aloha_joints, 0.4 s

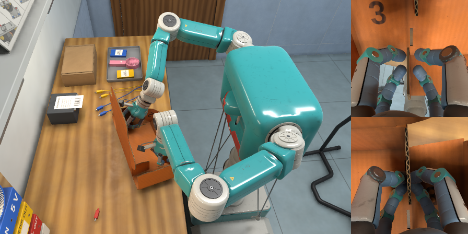R joints 101 38 -98 100 -117 57 38, 551 -61 27, 54 12 -83, -41 -82 -39, 3, tips 0 -8 118, 8 0 118, 0 8 118, -9 0 119. L joints 89 51 -75 112 -85 86 49, 414 141 54, 1 0 -100, 86 -50 1, 20, tips 0 18 120, 16 0 120, 0 -15 120, -16 0 120. Torso joints 375. Base. Camera 474 725 958, -11 -65 -75, -99 12 3
[1.554, 0.887, -1.304, 1.955, -1.491, 1.508, 0.857, 0.16, 0.000, 0.018, 0.120, 0.016, 0.000, 0.120, 0.000, -0.015, 0.120, -0.016, 0.000, 0.120, 1.761, 0.670, -1.712, 1.746, -2.036, 0.997, 0.657, 0.02, 0.000, -0.008, 0.118, 0.008, 0.000, 0.118, 0.000, 0.008, 0.118, -0.009, 0.000, 0.119, 0.375, 0.000, 0.000, 0.000]

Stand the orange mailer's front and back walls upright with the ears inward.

[1.552, 0.883, -1.302, 1.948, -1.479, 1.510, 0.851, 0.23, 0.000, 0.020, 0.123, 0.019, 0.000, 0.123, 0.000, -0.019, 0.123, -0.020, 0.000, 0.123, 1.754, 0.665, -1.717, 1.740, -2.034, 0.992, 0.652, 0.00, 0.000, 0.004, 0.109, -0.014, 0.000, 0.100, 0.000, -0.014, 0.100, 0.015, 0.000, 0.100, 0.375, 0.000, 0.000, 0.000]
